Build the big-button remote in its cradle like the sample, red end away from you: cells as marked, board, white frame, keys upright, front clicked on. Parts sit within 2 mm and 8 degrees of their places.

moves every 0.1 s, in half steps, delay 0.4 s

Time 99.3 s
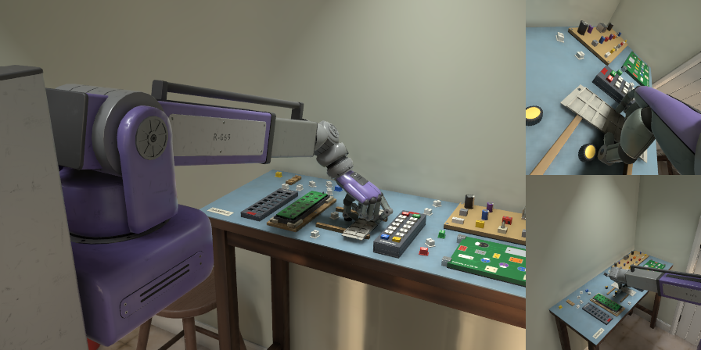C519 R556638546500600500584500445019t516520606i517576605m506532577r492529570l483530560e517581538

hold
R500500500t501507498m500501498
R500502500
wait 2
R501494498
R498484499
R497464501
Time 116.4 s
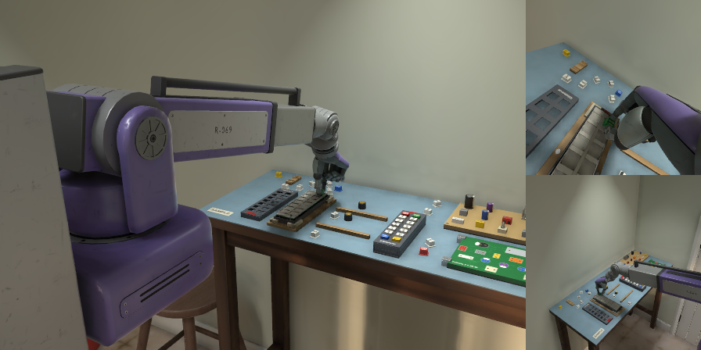C519 R533628581483599502553508584000t515538621i516565622m507532571r493529564l483531557e516572534

Rt500493500m500501507r499501509l500500506
Rm499503511l500501508
Rl500501505
Ri499499500m500502507r500501503l500502504
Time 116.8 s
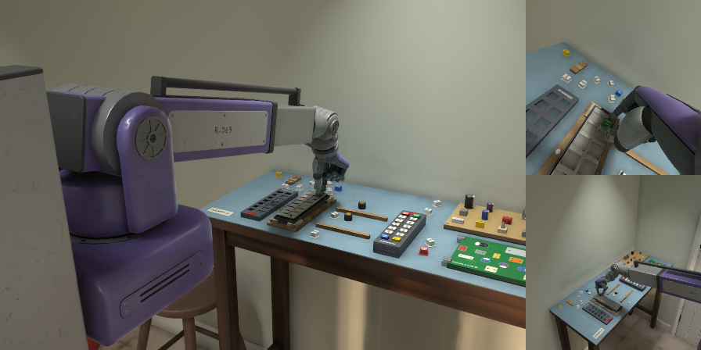C519 R533628581483599502553508584000t515535622i516568622m507532572r493529566l483531558e516572534

Rm500501503r500501503l500501502
Rm500501502l500501502
Rm500501502r499501502l500500502
Rl500500503
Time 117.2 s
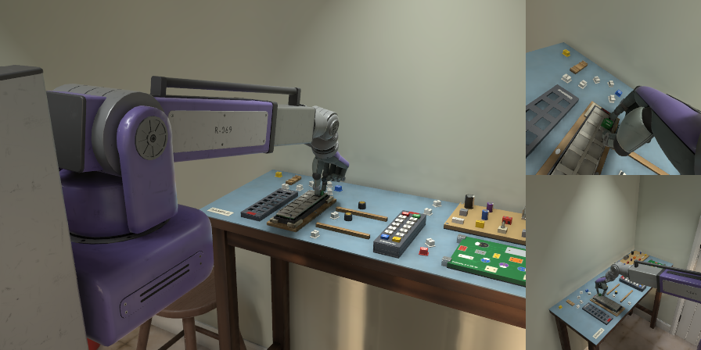C519 R533628581483599502553508584008t515529621i516568622m506535583r492530574l482532566e516572534

Rm500500501l500500501
Rl500500501
R501494498t500502501i500502501l500500501
R501486498t500503501i500501501
R504480493t500503500i500498500
R510476483498498499500t500501500i500496500
R522480462499496497500t501505498i501494499m500500499r500500499l501500500
R540488436500494496500t500501500i500501500m499500500l501500501
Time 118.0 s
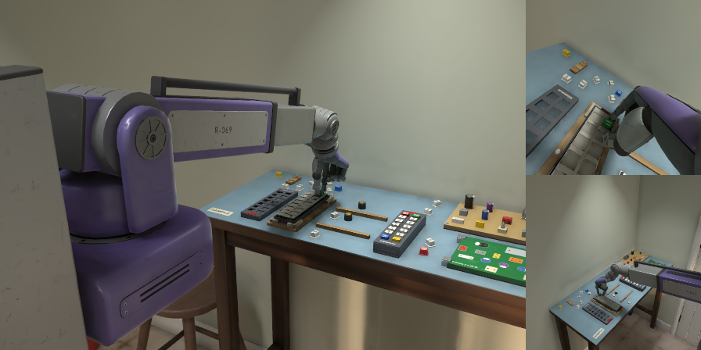C519 R533628581483599502553508584008t515529622i515569623m506536587r491531578l482532570e516571534

R557494411500494496500t500499500i500499500m500500501
R568498396500492493500t500502500i500499500m500499500
R572498389500492493500t501507498i501493499m501499496r501499496l501500498
R573500388500492493500t500499500i500501500m500500499r501500500l500500501
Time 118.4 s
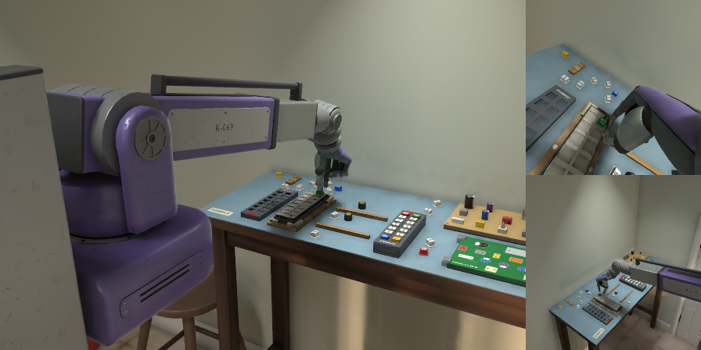C519 R535624578484599501552508585004t515532622i515565623m506536587r491531578l482532570e518569532

R574498386500492493500t500497501i500501500m500501501
R572498389498490492500t499495501r500500501
R572498389498490492500
R573500388500492493500
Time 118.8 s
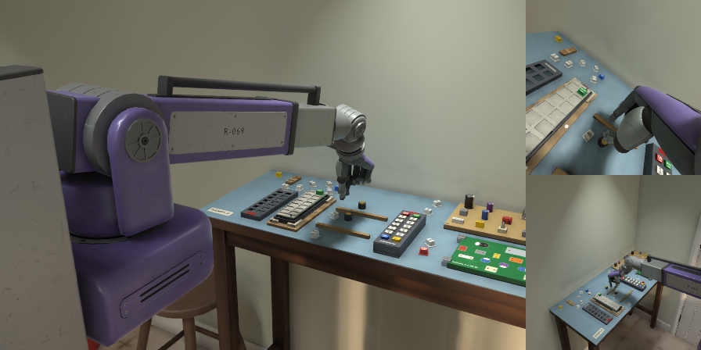C519 R549624557489599501548505588000t516536621i516561622m506535585r491531577l482532569e529568510

R573498388501492491500
R572498389501492491500
R566500400500492493500
R551504421499494495500
